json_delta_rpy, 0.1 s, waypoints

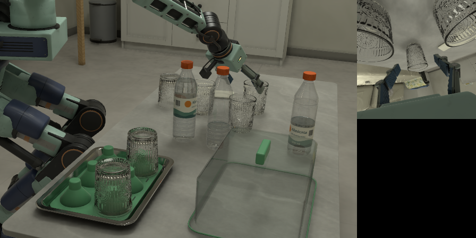R 672 -35 557, 49 50 -71, -71 71 1, 107. Base. Camera 384 -1471 1005, 6 93 -37, 100 -5 4

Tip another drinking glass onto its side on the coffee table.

{"arm": {"position": {"x": 27.4, "y": 22.3, "z": -34.8}}, "base": {"forward": -0.3, "left": 0.0, "turn_left": 0.0}}
